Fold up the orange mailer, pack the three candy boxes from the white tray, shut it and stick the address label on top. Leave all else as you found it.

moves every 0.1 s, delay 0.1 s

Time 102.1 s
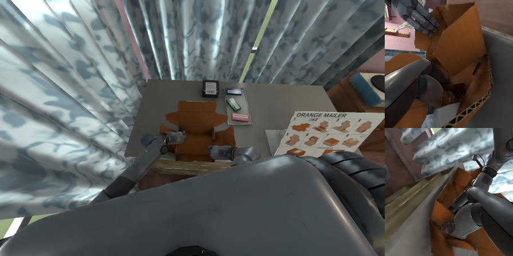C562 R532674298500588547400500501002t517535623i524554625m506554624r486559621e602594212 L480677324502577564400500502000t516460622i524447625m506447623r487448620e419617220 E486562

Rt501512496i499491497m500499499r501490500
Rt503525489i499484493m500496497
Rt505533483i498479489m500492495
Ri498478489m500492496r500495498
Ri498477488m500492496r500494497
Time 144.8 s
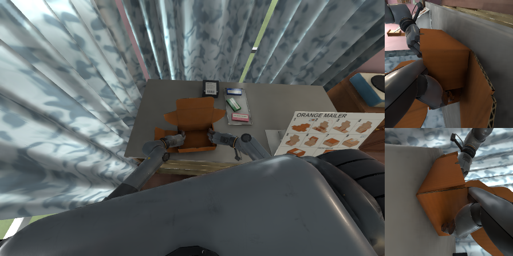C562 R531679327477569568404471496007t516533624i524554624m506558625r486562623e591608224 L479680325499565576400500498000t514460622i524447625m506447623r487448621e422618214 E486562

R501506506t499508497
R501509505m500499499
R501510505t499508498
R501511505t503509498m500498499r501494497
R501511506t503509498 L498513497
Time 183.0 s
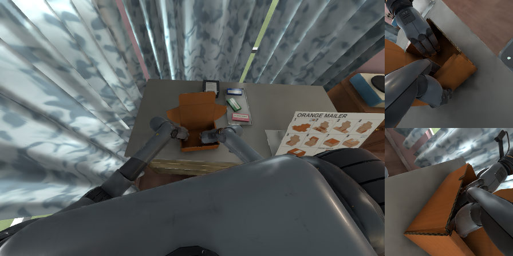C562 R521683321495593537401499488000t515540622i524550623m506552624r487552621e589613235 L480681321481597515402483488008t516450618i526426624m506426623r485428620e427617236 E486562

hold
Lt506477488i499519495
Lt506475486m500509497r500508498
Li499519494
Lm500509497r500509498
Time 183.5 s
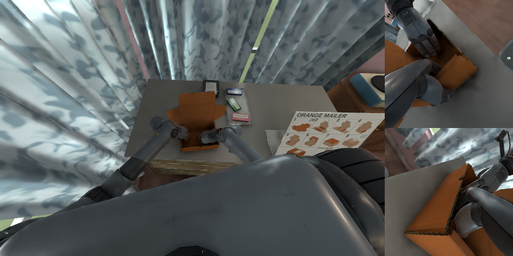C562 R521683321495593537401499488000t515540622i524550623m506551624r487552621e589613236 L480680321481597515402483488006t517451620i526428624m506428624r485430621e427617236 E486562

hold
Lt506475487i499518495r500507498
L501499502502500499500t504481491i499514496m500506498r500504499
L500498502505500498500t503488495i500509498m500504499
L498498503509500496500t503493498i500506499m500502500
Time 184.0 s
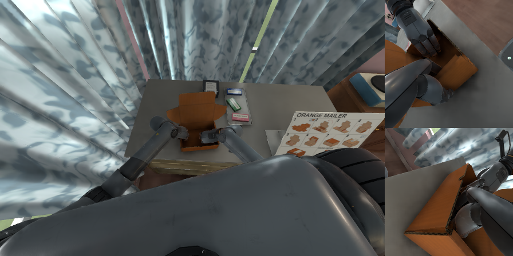C562 R521683321494593537401499488000t515540622i524550623m506551624r487552621e589613236 L480680321482597517402484488006t517451621i526429624m506429623r485430621e427617235 E486562

L497497505512501494500t502496499i500504499m500501500
L495496505514501493500t501497499i500503500
L494497506514501493500r500505498
L494498506515500494500t499497499i500503500
L494499507516499496500i500503499
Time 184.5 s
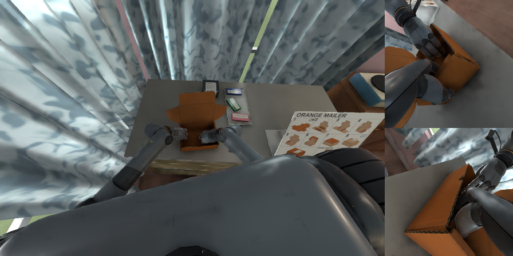C562 R520683321494593537401499488000t515540622i524551623m506552624r487552621e588613236 L479679323493592539401498488008t519453622i526428625m506428624r485430621e422618225 E486562

L494500507516499497500t498498500m500501500r500504499
R504513499t500503500 L494501507516499497500i501502500r500503499e500501482
L494502507514498497500t499499500i501502500
L495502506510498498500i501502500
L495502505506499499500t500498499m500503499r500504499
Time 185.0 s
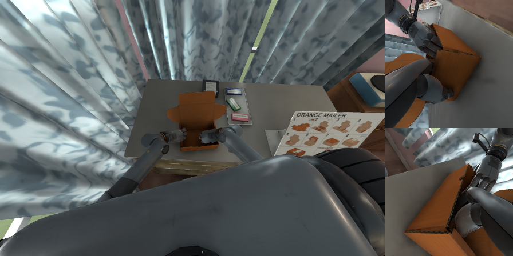C562 R520683322494592538401499488000t515541623i524551623m506552624r487552621e588613236 L478678326498580560401506488009t517452622i526427625m506427624r485428621e422618218 E486562

Lr500504499
Lr500504499
Lt500499500i501503500
Li501502500
L496504503i501502500
L496508503i501503499
Ri500504502 L496511503i501503499r500504499
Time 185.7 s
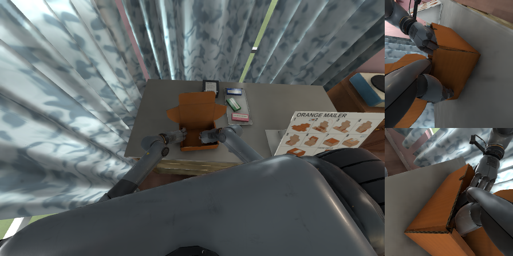C562 R520683322494593538401499488000t515541623i524551623m506552624r487552621e588613236 L478678326498576565401508489009t517452622i526427625m506427624r485427621e422618217 E486562

L495513503i501502500
L495515502i501501500
L495517502t501496498i500502500r500500501
L494519502
L494520502m500501500
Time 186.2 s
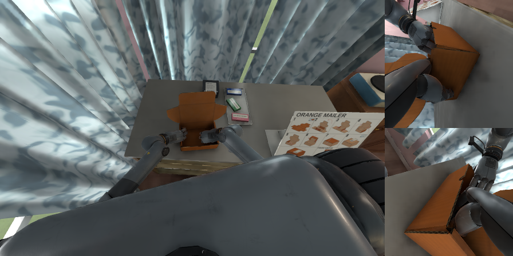C562 R520683322494592538401499488000t515541623i524551623m506552624r487552621e588613237 L479679327499576564401509488007t516453622i526429624m506429624r485428621e422618219 E486562

Li500501500r500501500
L494519502r500502499
hold
L494519502
Lr500501500
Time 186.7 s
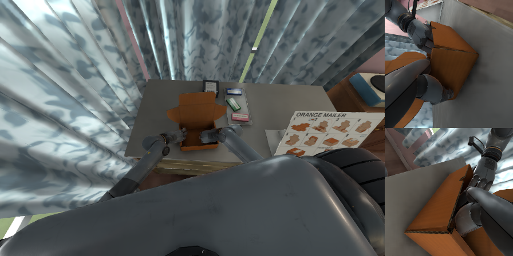C562 R520683322494592538401499488000t515541623i524551623m506552624r487552621e588613237 L479680327499577564401509487007t516453622i526430624m506429624r485428621e422618220 E486562

hold
hold
L494520502
R504510499
R504503500
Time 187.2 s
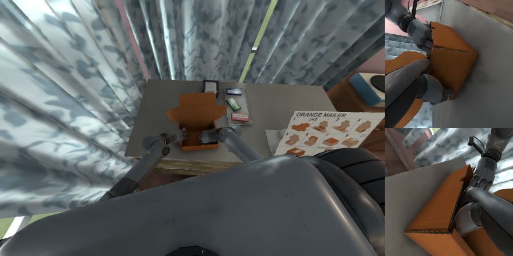C562 R520683322494592538401499488000t515541623i524551623m506552624r487552621e588613237 L479680327499577563401509487007t516453622i526430624m506429624r485428621e422618220 E486562

R503492500i500503501
R501478502 L494520502
R500467504499500499500
R500464504t500502499i500499500e504496498
R503465506
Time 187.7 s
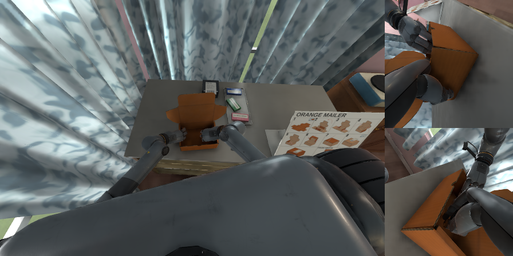C562 R521672321496593537401500488000t515542623i524555625m506552624r487552621e591611235 L478680327499578563401510487007t516453622i526430624m506429624r485428621e421618220 E486562

R509471508497500501500
R520479511494500504500i500499499
R533489514490499509500e518490512
R543495517487498512500i500499500e517490515
R547497519487498514500i500499500e513492518
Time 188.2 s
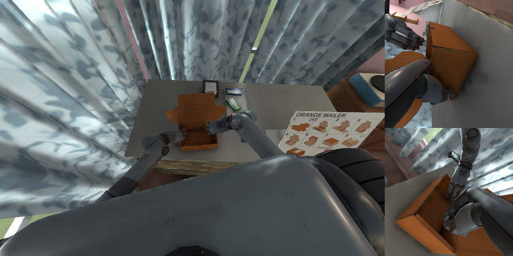C562 R532660325488596527401491488000t515542622i524554624m506552624r487552621e599607240 L478680327500578563401510487007t516453622i526430624m506429624r485428621e421618220 E486562

R546497520487498514500t500502500i500498500e509494522
R545498521487498513500
R539499525488499513500
R526501535490499512500t500503499
R513503545492498510500
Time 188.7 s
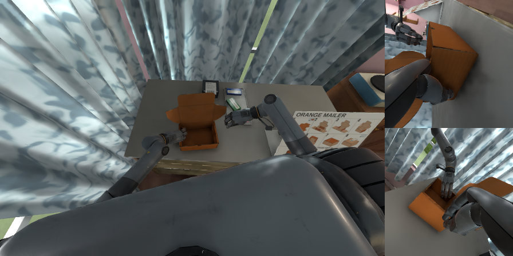C562 R555658335463593505407464490000t515542623i524553625m506552624r487552621e600605256 L478680327499578563401510487007t516453622i526430624m506429624r485428621e421618220 E486562

R504505553493498509500
R495506551494498509500
R482506541495499507500
R474505527496499503500
R472504513
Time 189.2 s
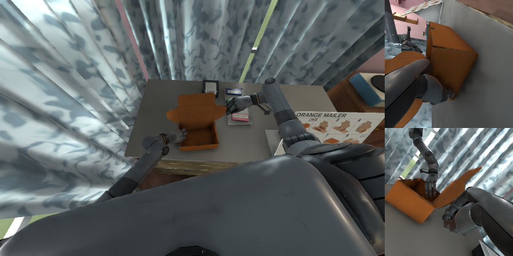C562 R551659356448585494415448491000t515542623i524553625m506552624r487552621e587602285 L478680327499578563401510487007t516453622i526430624m506429624r485428621e421618219 E486562

R478503502
R488503494500501500500
R497502488
R501502481
R501502476
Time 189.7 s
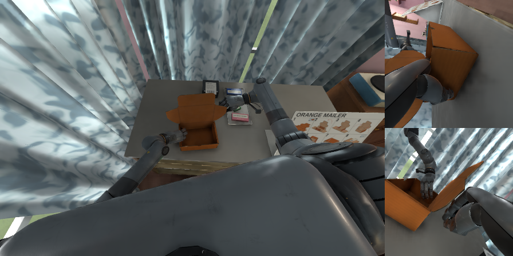C562 R544659353448585493415448491000t515542623i524553625m506552624r487552621e588606278 L478680327500578563401510487007t516453622i526430624m506429624r485428621e421618220 E486562

R500502474
R497501475
R491501476
R487502476500500500500
R485503476501500500500t500503500
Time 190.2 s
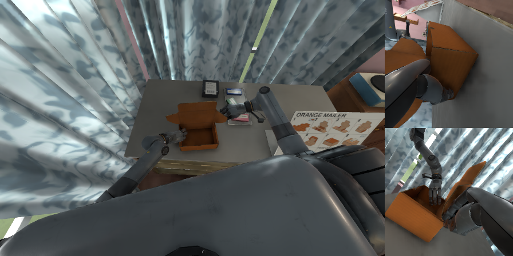C562 R543659340448585494415448492000t515542623i524552624m506552624r487552621e592608265 L478680327500578563401510488007t516453622i526430624m506429624r485428621e421618220 E486562

R483502477503501501500
R481502480504503501500e502503470
R479502484505503501500t500504499
R476502489505503500500
R475502498506503500500
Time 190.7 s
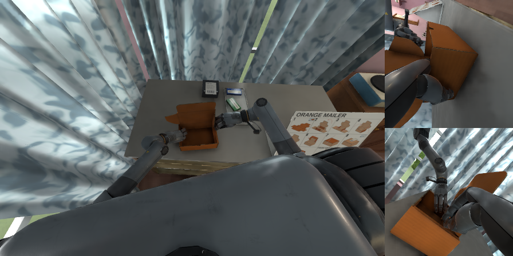C562 R533659327448585502415448491000t515542623i524553625m506552625r487551621e593611247 L478680327501578563401510488007t516453622i526430624m506429624r485428621e420617220 E486562

R478502510507504501500
R482503520507505501500 L495520501
R489503527508505501500 L496521501
R494503528507505501500
R497502524506504500500
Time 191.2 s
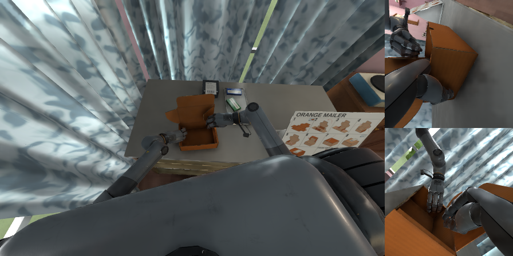C562 R524659334447583518415448491000t515543623i524553625m506553625r487550620e588614248 L479680327500578563401510488007t516453622i526430624m506429624r485428621e421618220 E486562

R499502515
R502501502500500500500
R505501488496498500500 Lr500501500
R507501476492496499500
R508502472491495498500
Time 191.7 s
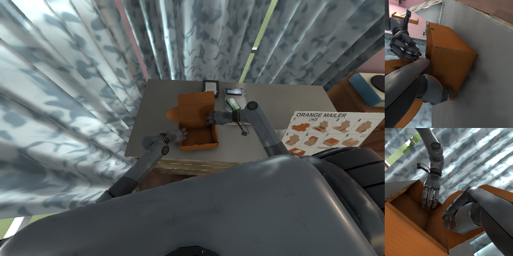C562 R525659334447583519415448492000t515543623i524553625m506553625r487551621e589613246 L478680327499578563401510487007t516453622i526430624m506429624r485428621e421618220 E486562

R509503476493495497500
R507503484497497494500
R501503493502499488500
R494503498507501484500
R490504500509502483500
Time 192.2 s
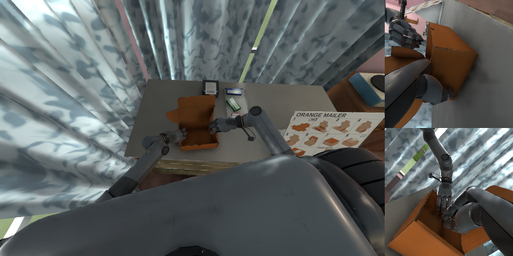C562 R528659323458590513409459489000t515543623i524553625m506553625r487551621e594610240 L478680327499578563401510487007t516453622i526430624m506429624r485428621e421618220 E486562

R488504501509502484500
R488504501508502484500
R489505501509502483500
R490506501509502483500
R491511501508501486500
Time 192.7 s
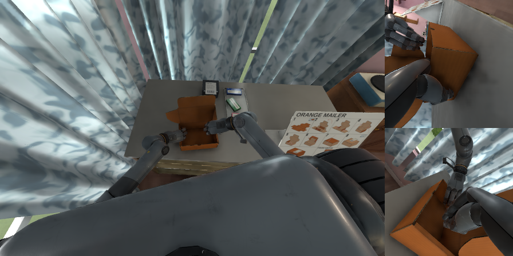C562 R524661322488594531401491488000t515543623i524553625m506553625r487551621e594609237 L478680327499578563401510487007t516453622i526430624m506429624r485428621e421618220 E486562

R494523502504501492500e489506496
R496534502e489506498
R499539502e491505500
R500538502e493504502
R500530503e495504502
